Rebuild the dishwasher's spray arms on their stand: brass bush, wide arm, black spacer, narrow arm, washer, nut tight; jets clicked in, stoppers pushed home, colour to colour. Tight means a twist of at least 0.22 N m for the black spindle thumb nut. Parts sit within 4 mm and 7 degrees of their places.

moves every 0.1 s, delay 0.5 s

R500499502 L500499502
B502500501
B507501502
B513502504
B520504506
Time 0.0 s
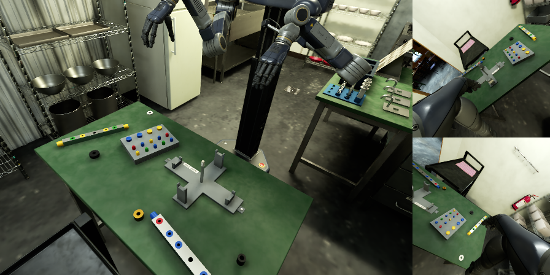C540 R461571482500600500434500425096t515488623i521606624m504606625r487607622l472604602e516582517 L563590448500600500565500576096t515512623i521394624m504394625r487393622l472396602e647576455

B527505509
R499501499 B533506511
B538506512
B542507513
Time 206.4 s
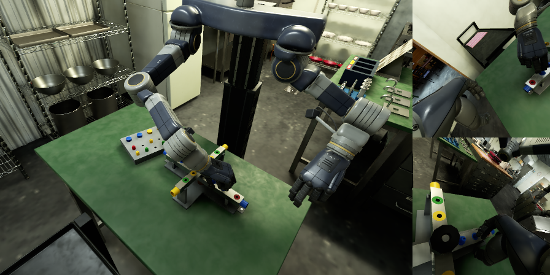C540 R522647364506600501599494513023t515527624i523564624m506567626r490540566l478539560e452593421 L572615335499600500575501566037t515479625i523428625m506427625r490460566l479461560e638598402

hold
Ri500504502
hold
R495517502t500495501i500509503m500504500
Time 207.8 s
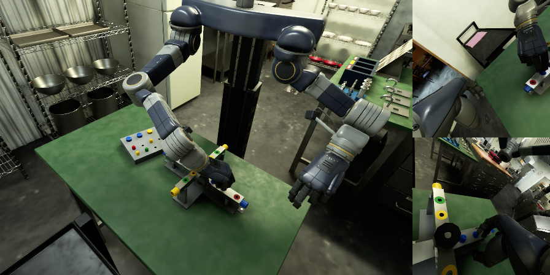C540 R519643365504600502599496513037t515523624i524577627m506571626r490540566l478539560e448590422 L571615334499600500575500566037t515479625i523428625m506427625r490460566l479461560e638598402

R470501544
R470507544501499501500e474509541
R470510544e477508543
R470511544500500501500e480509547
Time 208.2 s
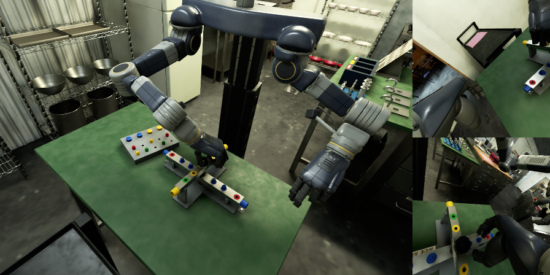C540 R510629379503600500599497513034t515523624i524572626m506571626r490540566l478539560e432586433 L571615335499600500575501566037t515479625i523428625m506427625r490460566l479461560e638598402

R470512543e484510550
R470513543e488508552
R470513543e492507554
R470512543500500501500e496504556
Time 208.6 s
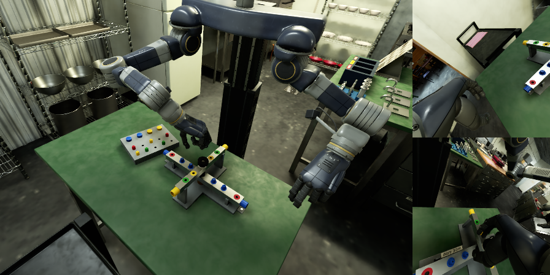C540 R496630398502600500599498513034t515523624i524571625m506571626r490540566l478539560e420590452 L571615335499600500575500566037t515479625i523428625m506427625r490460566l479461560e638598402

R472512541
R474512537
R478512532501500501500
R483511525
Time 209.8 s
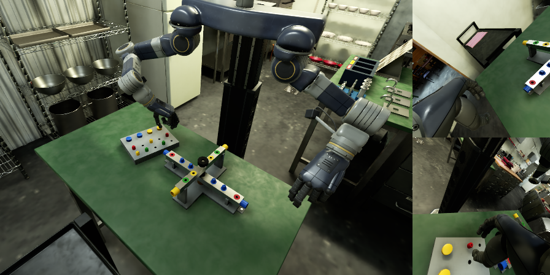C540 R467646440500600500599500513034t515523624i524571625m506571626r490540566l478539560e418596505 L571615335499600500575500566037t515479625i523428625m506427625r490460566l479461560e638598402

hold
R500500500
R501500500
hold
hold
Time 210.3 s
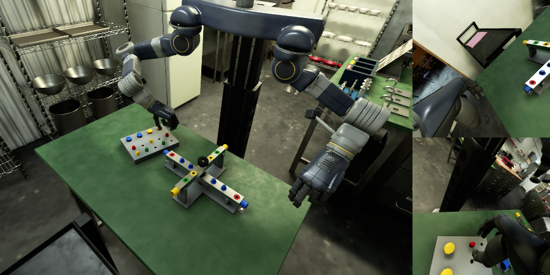C540 R467647440500600500599500513034t515523624i524571625m506571626r490540566l478539560e418596505 L571615335499600500575500566037t515479625i523428625m506427625r490460566l479461560e638598402

hold
R500508501t500504500i500495500m500494500
R500516501
R501517501t500504500i500494500m500494500
R500515501t500504500i500494500m500494500
R500511501t500504500i500494500m500494500
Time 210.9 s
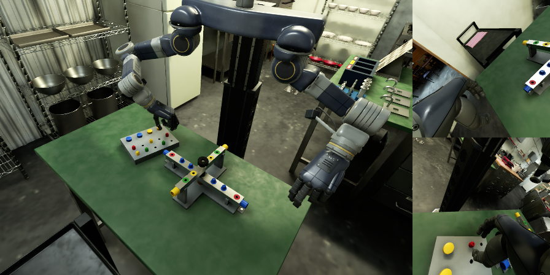C540 R467647440500600500599500513034t515523624i524571625m506571626r490540566l478539560e418596505 L571615335499600500575500566037t515479625i523428625m506427625r490460566l479461560e638598402

R500507501t500504500i500494500m500494500
Rt500504500i500494500m500494500
Rt500504500i500494500m500494500
Rt500504500i500494499m500494499
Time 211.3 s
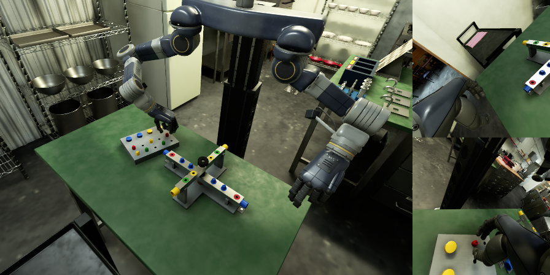C540 R467653440500600500599500513023t515527624i524565626m506565626r490540566l478539560e420600505 L571615335499600500575500566037t515479625i523428625m506427625r490460566l479461560e638598402

R500500501t500505500i499499499m500500499
Rt500505499i499496499m500496498
Rt501514495i498493497m499492496r500500497l501501498
Rt502521491i497488495m499488494
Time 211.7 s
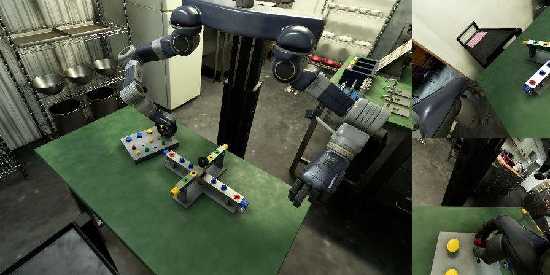C540 R467656440500600500599500513011t515532624i524558626m506557626r490540566l478539560e420600505 L571615335499600500575500566037t515479625i523428625m506427625r490460566l479461560e638598402

Rt502521491i497487495m499488494r500500497l501501497
Rr500500497
Rl501500498
Rr500500497l500500498
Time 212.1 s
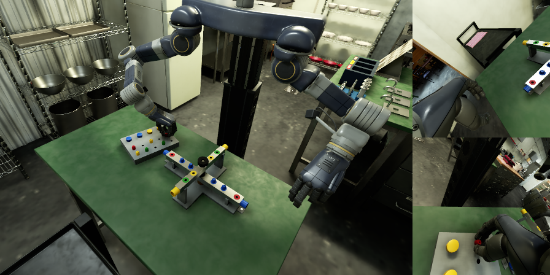C540 R467656440500600500599500513007t515534625i524556626m507556626r490540566l478539560e420600506 L571615335499600500575500566037t515479625i523428625m506427625r490460566l479461560e638598402

R499497501t502519493l500500498
R500494501r500501497l500500498
R500488500
R500482497499500500500r500501497l500501498
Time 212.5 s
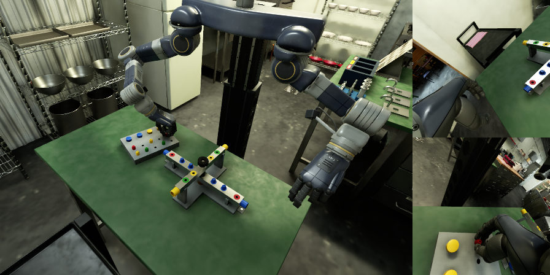C540 R467656440500600500599500513005t515535623i524556626m507555625r490540562l479540556e420600506 L571615335499600500575500566037t515479625i523428625m506427625r490460566l479461560e638598402

R504479487498503497500e496496490
R507480475498506493500e496501483
R509483464496508491500t503520492r500501499l500501499e498508478
R511487459495509490500e501513477
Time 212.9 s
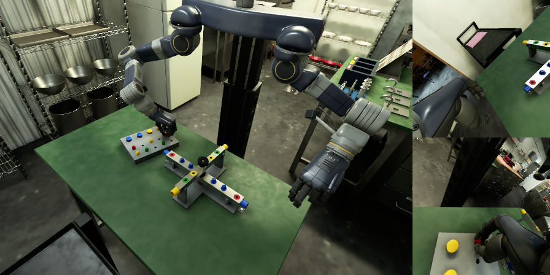C540 R467654440500600500599500512005t515535624i524555626m507555625r490541559l479540554e420600505 L571615335499600500575500566037t515479625i523428625m506427625r490460566l479461560e638598402

R511491458495509489500e503514478
R510495461495509490500
R509500467495508492500
R507503474495507494500
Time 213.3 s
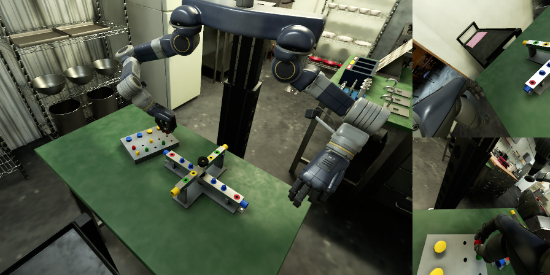C540 R469646434505600498600495508005t515535624i524555626m507555625r490541557l478541552e418599501 L571615335499600500575500566037t515479625i523428625m506427625r490460566l479461560e638598402

R505506484496504496500
R502508493498502498500
R501507498
R500504500
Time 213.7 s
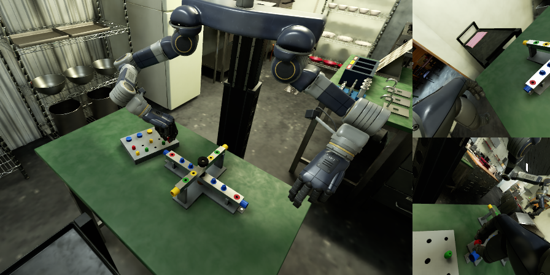C540 R474642412521597488597478494005t515535623i524555626m507555625r490542556l478542551e420606489 L571615335499600500575500566037t515479625i523428625m506427625r490460566l479461560e638598402

R500502501
hold
hold
hold
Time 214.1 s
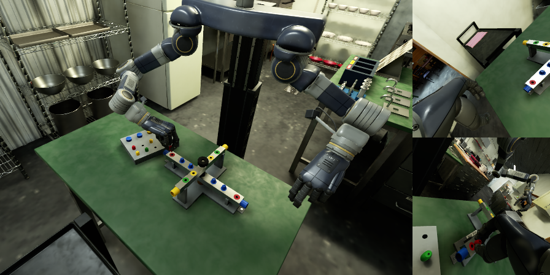C540 R476645406525595483596473489005t515535623i524555626m507555625r490542556l478542551e422610488 L571615335499600500575500566037t515479625i523428625m506427625r490460566l479461560e638598402

R500501501
R501503501
R501504501
R500504501
R499503502501500500500
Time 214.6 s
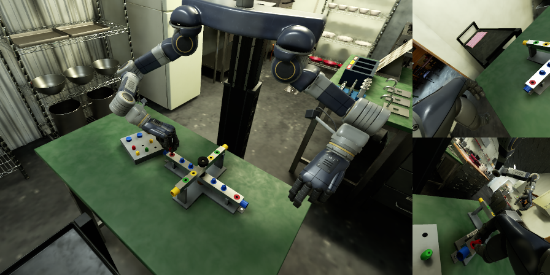C540 R476646405525595483596473489005t515535623i524555626m507555625r490542556l478542551e422610488 L571615335499600500575500566037t515479625i523428625m506427625r490460566l479461560e638598402

R498501502502500502500e496494497
R500500500505500507500e490486488
R503501499509500512500
R504502498510500514500
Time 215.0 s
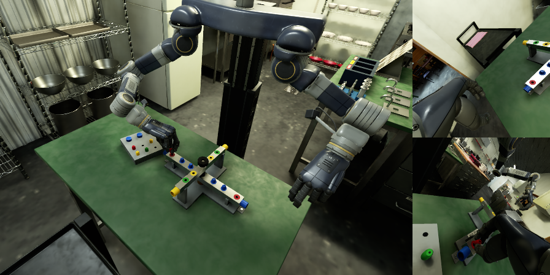C540 R477647405525595483596473490005t515535623i524555626m507555625r490542556l478542551e423611488 L571615335499600500575500566037t515479625i523428625m506427625r490460566l479461560e638598402

R504503498509500513500
R503502499506500508500
hold
hold
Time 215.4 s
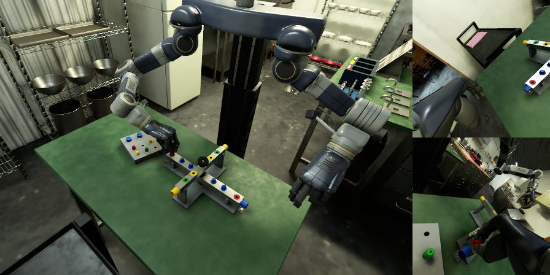C540 R477648405519598489597480488005t515535623i524555626m507555625r490542556l478542551e420606482 L572615335499600500575500566037t515479625i523428625m506427625r490460566l479461560e638598402

R499499502
hold
Rt502510497i498493497m499494497
R499501501t500499500i500499500m500499500
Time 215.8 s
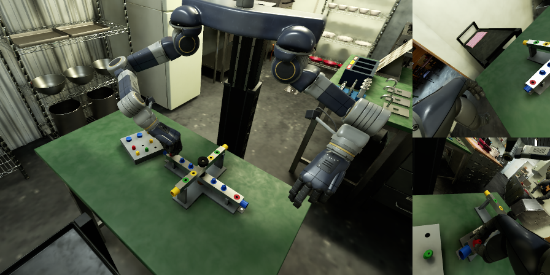C540 R478649404504600500599496487005t515535623i524555626m507555625r490542556l478542551e417601474 L571615335499600500575500566037t515479625i523428625m506427625r490460566l479461560e638598402

Rt500499500i500501500m500502500
R500501502t500498500i500503500m500503500
Rt500497500i500504500m500504500
Rt500492500i500510499m500511499r500499502l500499501
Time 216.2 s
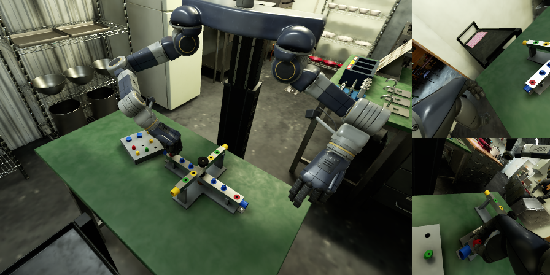C540 R478649404504600500599496487005t515535623i524555626m507555625r490542556l478542551e418601474 L572615335499600500575500566037t515479625i523428625m506427625r490460566l479461560e638598402

R500496501i499509499m500511499r500497503l500500503
R500490501t500497501i499506500m500506500r500499506l500499504
R497488500r500499504e496490497
R493491499r500500503l501497504e496491499
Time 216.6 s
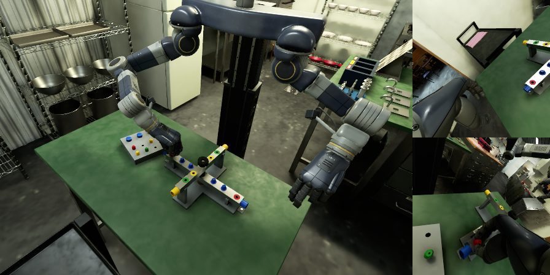C540 R478649405504600500599496487010t515533624i525558626m506557626r490542556l478542551e418601474 L571615335499600500575500566037t515479625i523428625m506427625r490460566l479461560e638598402

R490495499i500499500r500500502l501498503e498496501
R487498499r500500502l501499503e499499502
R489500499r500500502
R496502500r500500502
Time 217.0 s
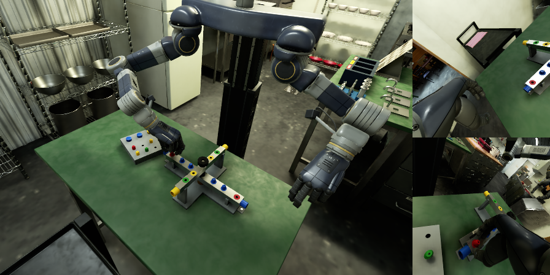C540 R477646404504600500599496487026t515526624i524567626m507567625r490540562l478541555e417599474 L571615335499600500575500566037t515479625i523428625m506427625r490460566l479461560e638598402

R500504501
R500505501r500500501
R499504501
R498506501
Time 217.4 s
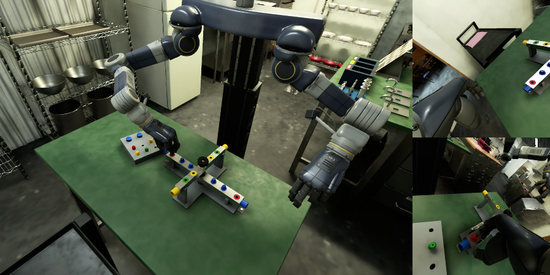C540 R472645404504600500599496487025t515527625i524567626m507567625r490540564l479539559e416598475 L571615335499600500575500566037t515479625i523428625m506427625r490460566l479461560e638598402

R498508501i500501500
R497510501
R496512501
R496514502
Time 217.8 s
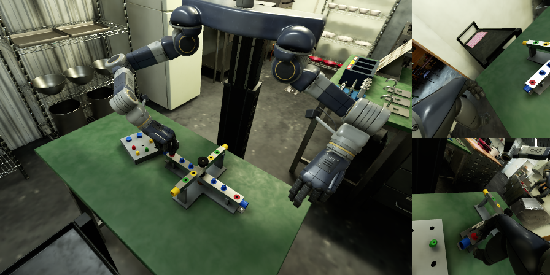C540 R472646404505600500599495487025t515527625i524566625m507567625r490540566l479539559e416599475 L572615335499600500575500566037t515479625i523428625m506427625r490460566l479461560e638598402

R495515502i500503502
R494517501
R494518501i501504503
Ri501505503
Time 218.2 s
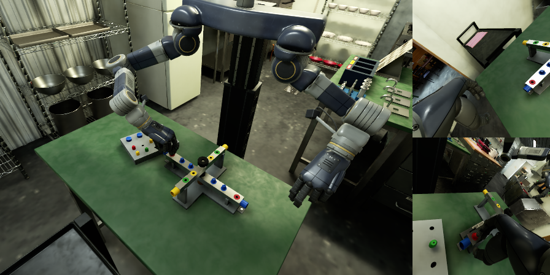C540 R472647404506600500599494487024t515527625i523565624m507567625r490540566l479539559e417600475 L572615335499600500575501566037t515479625i523428625m506427625r490460566l479461560e638598402

hold
R494518502i501505503
hold
R495516502t500496500i501510503m500504500
